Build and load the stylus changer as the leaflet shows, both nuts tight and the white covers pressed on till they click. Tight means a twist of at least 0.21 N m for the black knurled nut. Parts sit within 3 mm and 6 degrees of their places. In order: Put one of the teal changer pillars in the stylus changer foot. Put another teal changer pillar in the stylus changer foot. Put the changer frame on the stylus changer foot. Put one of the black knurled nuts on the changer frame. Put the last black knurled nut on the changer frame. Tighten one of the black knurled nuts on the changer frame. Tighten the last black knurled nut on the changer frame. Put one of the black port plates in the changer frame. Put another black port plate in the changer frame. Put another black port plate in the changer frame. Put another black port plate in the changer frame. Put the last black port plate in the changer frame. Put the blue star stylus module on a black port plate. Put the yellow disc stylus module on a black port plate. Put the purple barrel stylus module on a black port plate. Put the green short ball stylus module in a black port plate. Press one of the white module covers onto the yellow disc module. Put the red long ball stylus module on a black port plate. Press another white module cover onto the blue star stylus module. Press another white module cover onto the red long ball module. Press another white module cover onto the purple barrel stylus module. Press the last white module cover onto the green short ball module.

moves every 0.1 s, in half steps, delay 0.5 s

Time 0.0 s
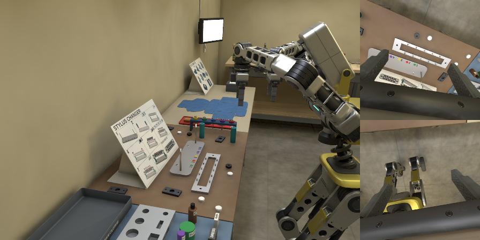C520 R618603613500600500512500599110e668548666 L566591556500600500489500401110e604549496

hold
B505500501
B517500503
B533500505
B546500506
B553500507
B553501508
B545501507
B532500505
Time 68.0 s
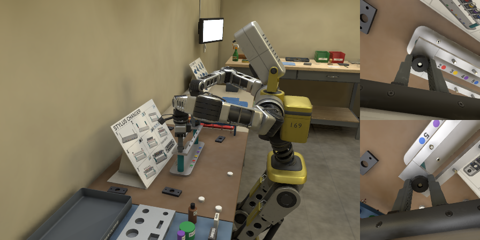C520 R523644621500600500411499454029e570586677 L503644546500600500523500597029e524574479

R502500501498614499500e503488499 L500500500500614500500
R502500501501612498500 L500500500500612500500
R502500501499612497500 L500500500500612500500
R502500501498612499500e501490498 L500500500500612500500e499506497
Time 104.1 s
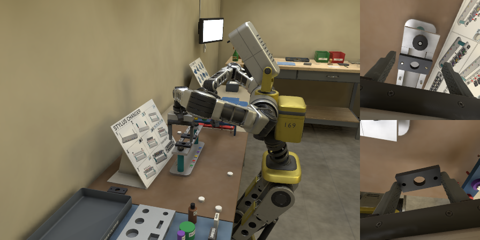C520 R549643628517598504480500598073e578581686 L501634548500600504403499525086e522572477

R461486464499462502500 L449504403507498497500
R461490464500462500500 L446506409508498498500
R462492463500464500500e460490457 L435516418507498500500e507510492
R460492462500464500500e465490458 L423528434505498499500
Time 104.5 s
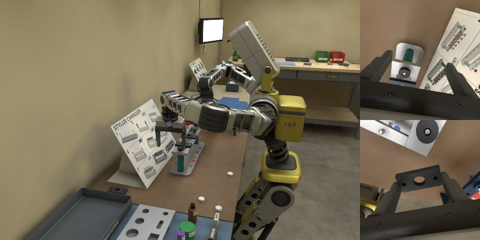C520 R541638620516598509454500589073e567578678 L490634527502600509403500524110e530579463

R459496463500462500500 L413540462
R457498462500462500500 L409552484
R457500462499464502500 L407560507
R460500462499464502500 L408562521501500503500
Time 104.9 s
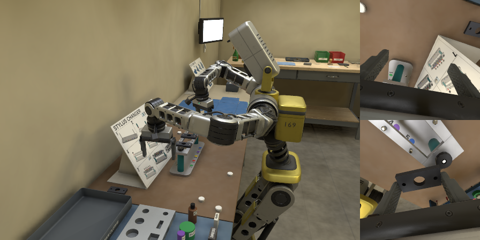C520 R533636612513598512431500572073e558576670 L478636508504599515403500523110e535584458

R462500463500464500500 L414564530
R464500467500466500500 L421562529
R476512478499476502500 L443550529
R489522491499488502500 L466536526
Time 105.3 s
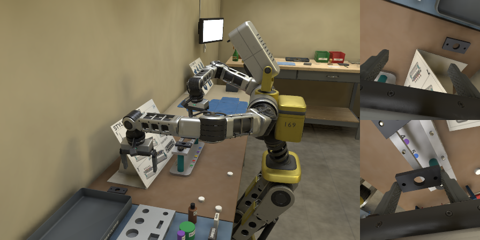C520 R524635604509598515414500550073e551576660 L459647502505598517402501522110e524586468

R499516497500496500500 L484520518
hold
hold
hold
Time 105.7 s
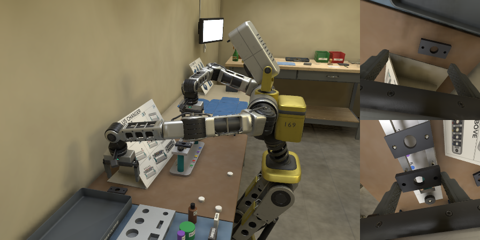C520 R516636597505598517404500529073e546578653 L443659508504598517403500522110e512594487

hold
hold
R500508500 L498520499
R500518500 L498540499
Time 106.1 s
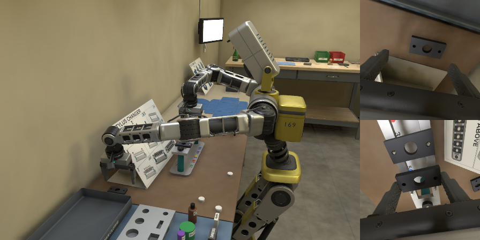C520 R516638597505598517404500527073e545579652 L441661510504598517403500522110e510596491

R500528500500498500500e499508502 L497550501
R500530500e499508502 L499546502500498500500
R499520502 L500530500
L498514499
L500506500
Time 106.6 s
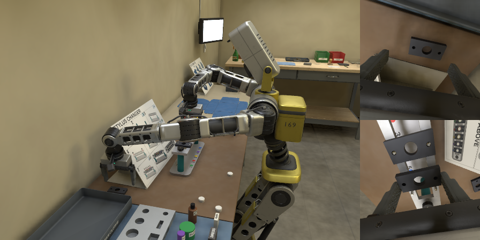C520 R516640597505598517404500527073e545580652 L441666510504598517402500522110e510599492

hold
hold
L498500499500500500460
L498500499500500500460
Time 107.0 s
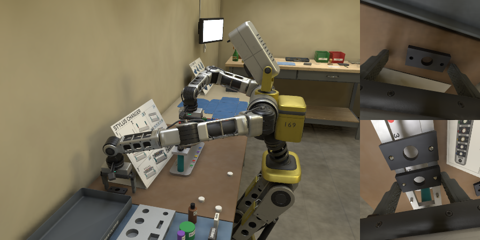C520 R517644597505598517403500526073e545581652 L441672510503598517402500521110e509603495

L499500502500502500460
L500500500500500500460
L500498500500500500490
L500484500500500500490
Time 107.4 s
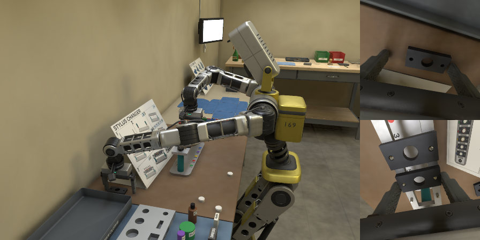C520 R517644597505598517403500526073e545581652 L441673510503598517402500521105e509603495

L500470500500500500490
L500462500
L500464500
L500478500
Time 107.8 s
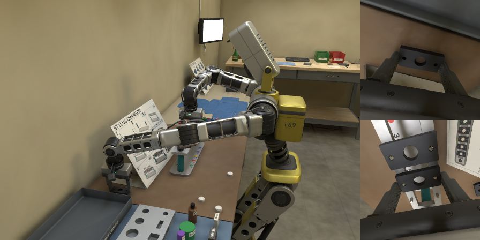C520 R517644597505598517403500526073e545581652 L441673510503598517402500521073e509603495

hold
hold
hold
R500502500500500500513 L508486495
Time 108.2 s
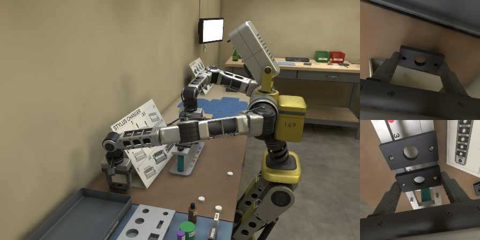C520 R517644597505598517403500526073e545581652 L441665510503598517402499521073e510599492

L516470489
R500502500 L539454479
L561448476e547448411
L578442475
L587440476
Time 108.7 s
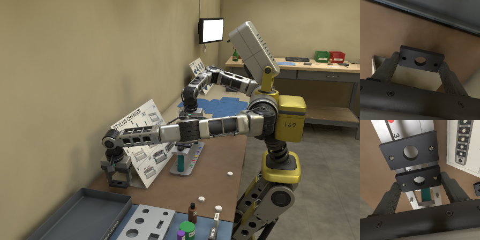C520 R517644597505598517403500526073e545581652 L441664510503598517402500522073e510598491

R500488500500502500500 L591440481
R499472502500504500500 L594442492
R491466515499514502500 L592448518499502497500
R479468531496526502500 L585456545
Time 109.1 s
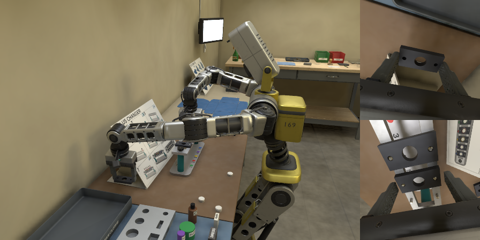C520 R516644597505598517403500526086e545581652 L451655505503599517402499521073e519588473

R468482549495532501500 L572468570
R463496562496534502503 L562480587501502498500
R459506568496536502500 L553488598e479478523
R456508569496536502500 L548490602501502498500e470470533
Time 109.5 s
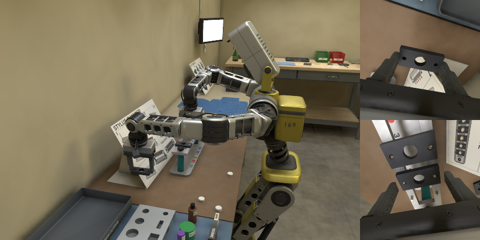C520 R516640597505598517404500528086e546579653 L470642502503598517402499521073e533585458

R457512567496536502500 L545492602500502500500e465470542
R458514566497536505500 L544492601500502500500e462474547
R459518564497536505500 L544492601e461470556
R459522564498536503500 L545492602501504498500
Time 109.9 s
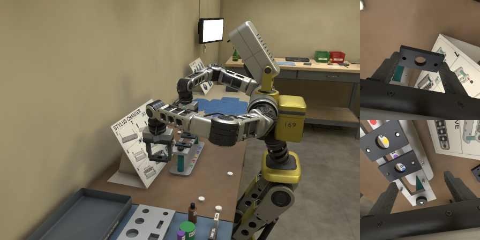C520 R509637609507599512414500551089e550580660 L485636518503599517403500523073e534582459

R459528564498536503500 L545494602
R460530562499536506500e504514509 L545494600
R461534561499536506500e501514505 L544498597502502501500
R462536559499534506500 L540506592
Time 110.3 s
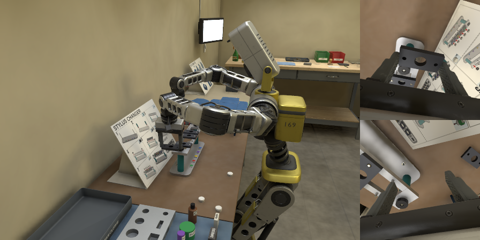C520 R500640623507600507431500572089e552583665 L495634540504599516403500524073e526576469

R462540559499534506500 L528520566
R461540561499536506500 L511528532
R463540557500536504500 L502522508
R464538551500532504500 L500510500
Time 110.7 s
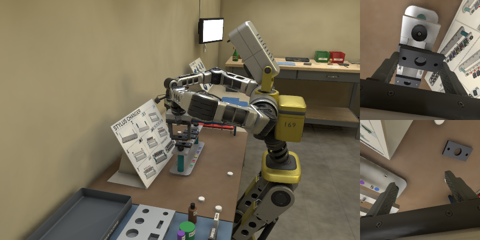C520 R491646637506600503453500588089e553587667 L505633561504599516403500525073e518570485

R475536537500526504500
R488532521498518503500
R494520506
hold
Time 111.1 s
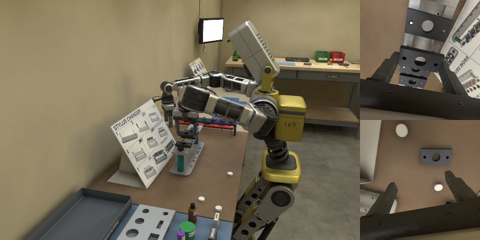C520 R483654650502600501477500597089e551593666 L510637573504599516403500526073e515570494

R498500499502500501500
hold
R500500500 L500500500
R500516500 L500506500
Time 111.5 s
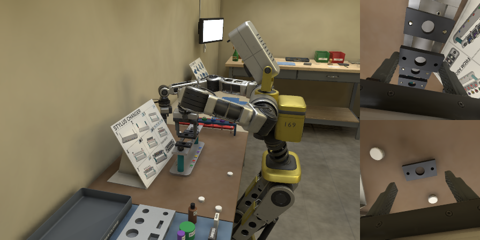C520 R479662657501600499494501600089e550597664 L510638573504599517403500526073e515570493

R500534500 L501516498500502500500
R500548500 L501526498
R500548500 L500530500
R500534500 L500522500
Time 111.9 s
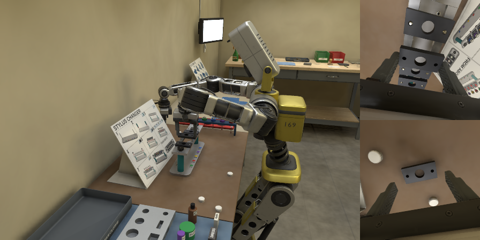C520 R479662656500600500494500600089e550597664 L510638573504599517403500526073e515570493

R500518500 L500510500
Re497498498
Le502496501
hold
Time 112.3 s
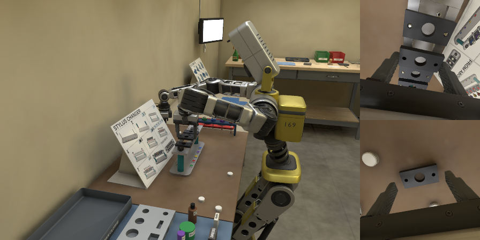C520 R479670656500600500494500600089e549602663 L510642573504599517404500527073e514572494

R500500500500500500460 L500502500500500500500
R500502500500502500460
R500500500500500500460
R500500500500500500490
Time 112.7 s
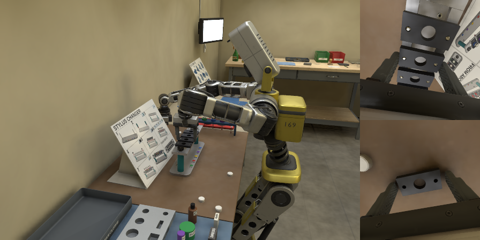C520 R479673656500600500494500600089e549603662 L510644573505598517404500527073e514572494

R500500500500500500490
R500488500500500500490
R500470500
R507450492500490500500
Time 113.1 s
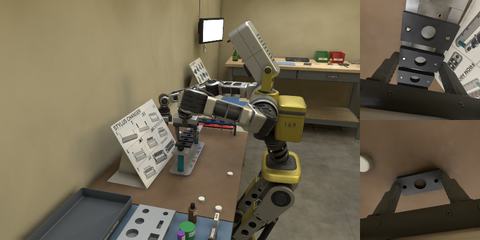C520 R479673656500600500495500600073e549603663 L510644573505598517404500527073e514572494

R515436483500476500500
R528436470500466500500
R537444459499464497500
R541450452499464497500e518466520
R542452450498462499500e519464519
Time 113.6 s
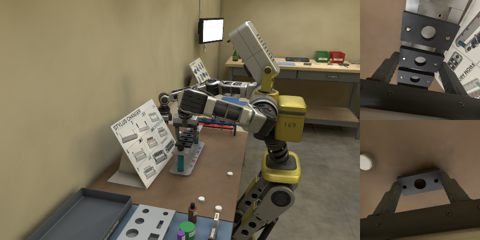C520 R479669656500600500494500600073e550600664 L510644573505598517404500527073e514572494

R542454450500462500500
R542456450500464500500
R543456449498464499500
R543460449499464497500
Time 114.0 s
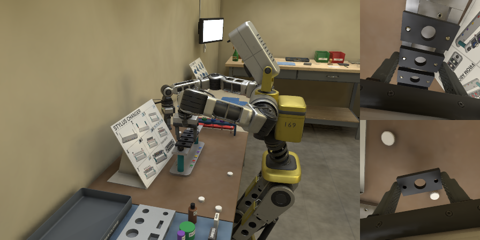C520 R485656649500600500470500595073e554592670 L510644573505598517404500527073e514572494

R544466447501462498500
R546470444500462500500
R548474445498464499500e504478498
R549478443498464499500
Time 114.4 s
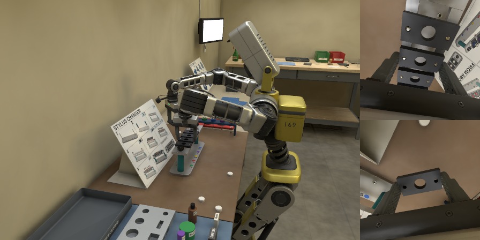C520 R494646638499600500445499583073e558586673 L510644573505598517404500527073e514572494

R550482441500462500500
R550484441500462500500
R546488444499464497500
R543496449499466497500
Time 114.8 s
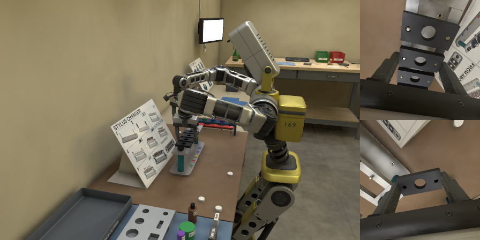C520 R504639627499600500424499565073e559582673 L510644573505598517404500527073e514572494

R528510465500476500500
R512524484500486500500
R502522497
hold
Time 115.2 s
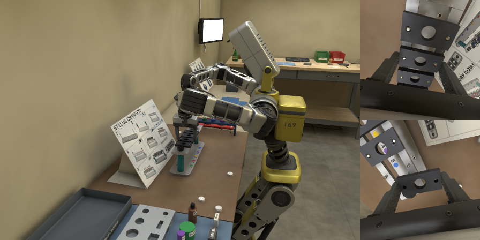C520 R515635614499600500409499541073e558580671 L510644573505598517404500527073e514572494

hold
hold
hold
hold
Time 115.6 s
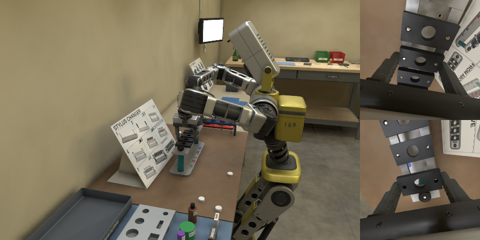C520 R520638608500600500404500526073e556581670 L510644573505598517404500527073e514572494

R499500502
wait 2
R500508500 L500502500500500500513
R500518500
R500528500
R500532500
R500522500
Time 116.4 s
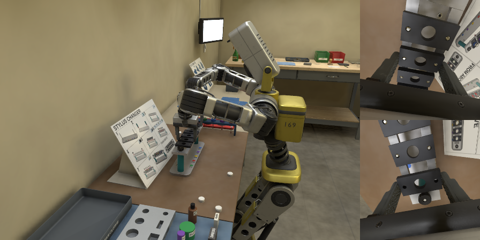C520 R519638608500600500404500527073e556581670 L510644573505598517404500527073e514572494

L500498500
R499502502500500500500 L500484500
L500470496500504500500
L503464472497514501500
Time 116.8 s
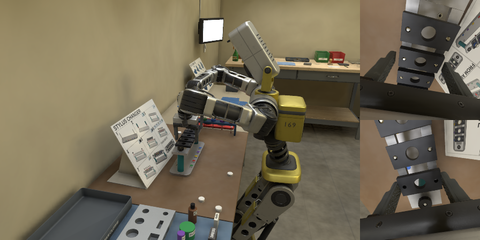C520 R520643608500600500404500526073e556584670 L510644573505598517404500527086e514572494

L510466441495526501500
L516478416495532501500
L517492403496534502460
L518500397495534504460
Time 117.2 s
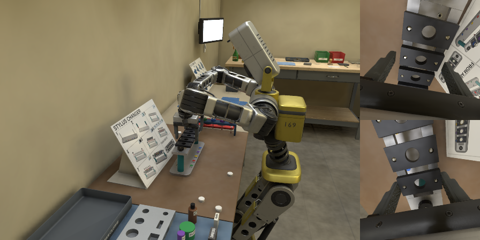C520 R519644608500600500404500526073e556585670 L510641572505598517404500528086e515571493

L519504395493534503472
L519510395492536502500
L517516395493536503500e564538422
L517524398495534504500e572546424
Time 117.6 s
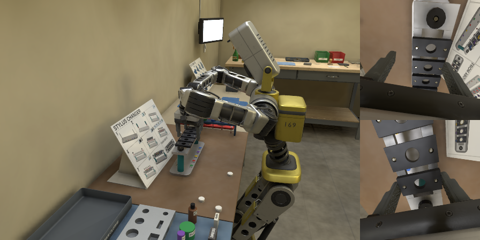C520 R519644608500600500404500526073e556585670 L513636556506599513412499548068e521572478

L517528398495534504500e578558430
L516534400495536504500e584562439
Re502494501 L515538402495536504500
L516542404494534506500
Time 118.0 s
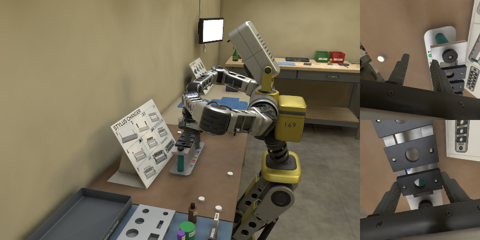C520 R519644608500600500404500526073e556585670 L517638534506600508428499569040e533580460

R499502502500500500500 L515546406494534506500
L513556421495532504500
L507564441495530504500
L505558465496522502500
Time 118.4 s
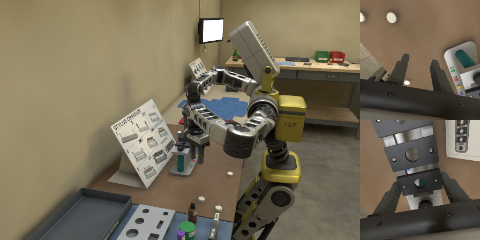C520 R519644608500600500404500526073e556584670 L520644512504600504448499585040e551593446

L502542485499512502500
L499520497499504502500
L500506500
hold
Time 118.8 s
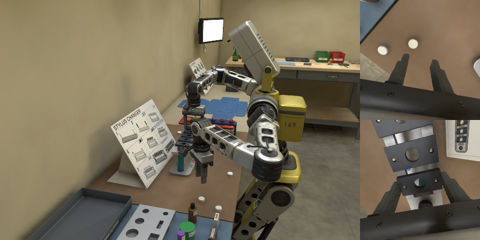C520 R519644608500600500404500526073e556584670 L523656496501600501469499595040e570605441

hold
R499502502500500500513
hold
hold
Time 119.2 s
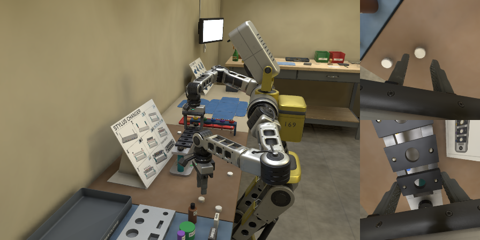C520 R519644608500600500404500526073e556584670 L523661494500600500475500597040e572606441

hold
R501496498
R501484498
R504470505
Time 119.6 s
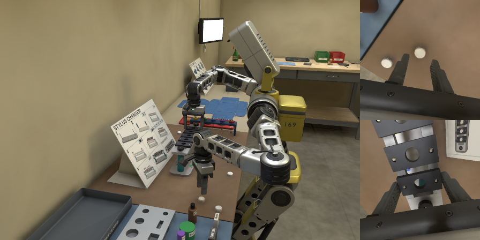C520 R519645608500600500404500526086e556584670 L523661494500600500475500597040e572606441

R515466533
R532472564500500500460
R545486584500500500460
R550500591500500500473e584508565
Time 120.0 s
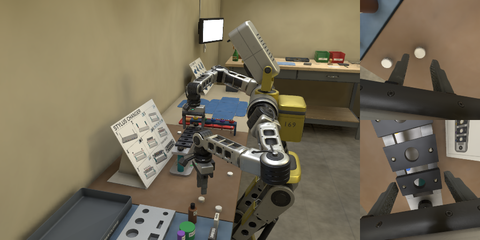C520 R519643608500600500404500526086e556583670 L523661494500600500475500597040e572606441

R550506596e594512562
R551506597e600518556
R551506597e601520545
R550506596
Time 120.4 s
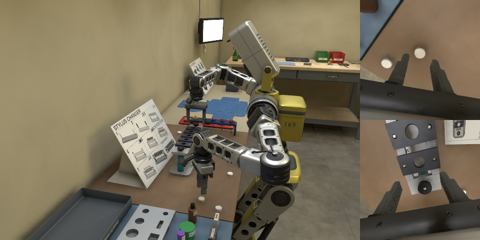C520 R526638620500600500404500527046e566582679 L523661494500600500475500597040e572606441

R551506594
R551506594
R549506593
R546508586
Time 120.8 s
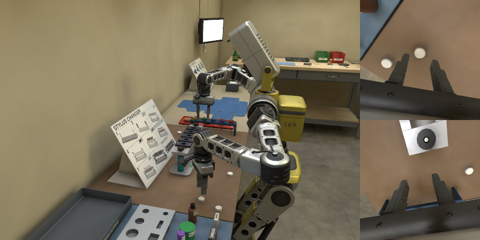C520 R537639640499600500404499526044e588586691 L523661494500600500475500597040e572606441

R533514562
R517520534
R504514512
R501506503
